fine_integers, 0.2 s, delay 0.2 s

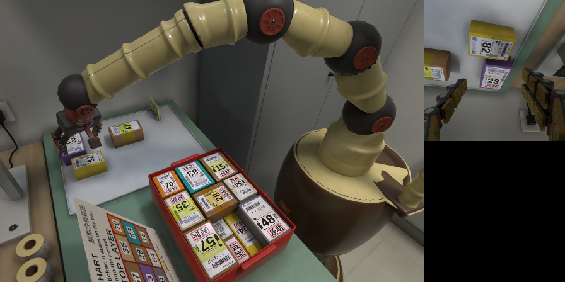R 826 -283 164, 25 -52 -82, 90 44 0, 88. Base. Camera 657 395 672, -28 -71 -65, -94 33 5
82571,-28264,16392,13748,21954,-4331,8769,0,0,0

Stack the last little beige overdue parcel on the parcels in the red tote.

87028,-33604,14046,15729,19451,-5996,8770,13,-6,-1
